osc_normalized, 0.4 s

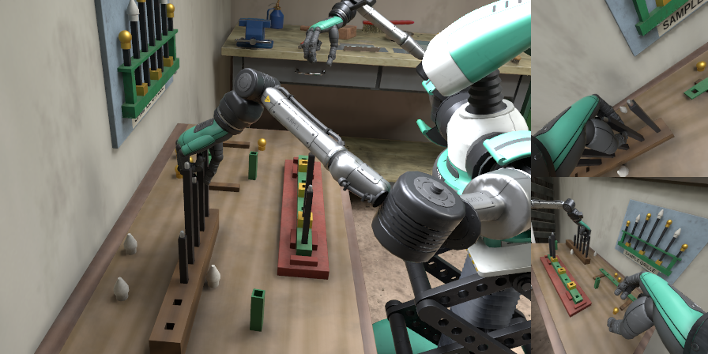R 427 -394 278, 2 42 -91, 84 49 24, 43, tips 15 18 124, 24 75 126, 6 76 125, -10 41 66, -21 39 60. L 661 168 182, 0 -5 -100, -100 -1 0, 0, tips 15 -35 124, 16 -58 125, 6 -44 73, -10 -40 64, -21 -39 58. Base. Camera 497 935 615, 5 -88 -48, -100 -8 5

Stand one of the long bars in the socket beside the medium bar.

[0.000, 0.000, 0.000, 0.000, 0.000, 0.000, 0.11, 0.000, 0.000, 0.000, 0.000, 0.000, 0.000, 0.000, 0.000, 0.000, 0.000, 0.000, 0.000, 0.000, 0.000, 0.000, 0.002, 0.003, 0.095, 0.000, 0.000, 0.000, 1.00, -0.001, -0.001, 0.007, 0.001, -0.003, 0.007, 0.001, -0.002, -0.024, 0.001, -0.001, -0.024, -0.003, 0.001, -0.011, 0.000, 0.000, 0.000]
